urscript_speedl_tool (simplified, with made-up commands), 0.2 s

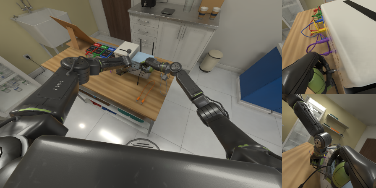R 5 454 497, -65 73 22, -61 -67 42, 0, tips 18 39 107, 20 51 109, 7 46 63, -10 43 56, -22 42 51. L -136 580 598, 27 91 31, 93 -17 -32, 0, tips 17 -36 106, 19 -55 108, 7 -45 63, -10 -43 56, -22 -42 51. Base. Head 7 57. Camera 605, 0 84 54, 100 0 0

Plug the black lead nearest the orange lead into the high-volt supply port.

right: speedl(in_tool([0.000, 0.000, 0.000, 0.00, 0.00, 0.00]), a=5)
right: rq_move(254)
right: set_thumb([0.000, 0.000, 0.000])
right: set_index([0.000, 0.000, 0.000])
right: set_middle([0.000, 0.000, 0.000])
right: set_ring([0.000, 0.000, 0.000])
right: set_little([0.000, 0.000, 0.000])
left: speedl(in_tool([0.005, -0.002, 0.006, 0.00, 0.00, 0.00]), a=5)
left: rq_move(255)
left: set_thumb([0.000, 0.000, 0.000])
left: set_index([0.000, 0.000, 0.000])
left: set_middle([0.000, 0.000, 0.000])
left: set_ring([0.000, 0.000, 0.000])
left: set_little([0.000, 0.000, 0.000])
set_base([0.000, 0.000, 0.00])
set_head([0.00, 0.00])
